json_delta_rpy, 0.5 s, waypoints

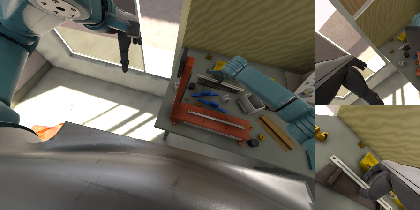R 596 -229 822, -3 -10 -99, 96 -28 0, 25, tips 15 27 124, 24 67 125, 7 67 125. L 387 158 1107, 0 0 -100, -100 0 0, 96, tips 15 12 123, 21 -106 124, 4 -106 125. Base. Camera 121 14 1360, 42 10 -90, 24 -97 0

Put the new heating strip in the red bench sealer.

{"right": {"position": {"x": 0.3, "y": -1.3, "z": -2.2}, "rotation": {"roll": 0.0, "pitch": -0.1, "yaw": -0.1}, "grip": 0.18, "thumb": {"thumb_x": -0.1, "thumb_y": 3.6, "thumb_z": 0.9}, "index": {"index_x": 0.0, "index_y": -5.3, "index_z": 0.3}, "middle": {"middle_x": 0.0, "middle_y": -6.5, "middle_z": 0.2}}, "left": {"position": {"x": -0.1, "y": 0.0, "z": 0.1}}, "base": {"forward": -0.2, "left": 0.1, "turn_left": 0.0}}
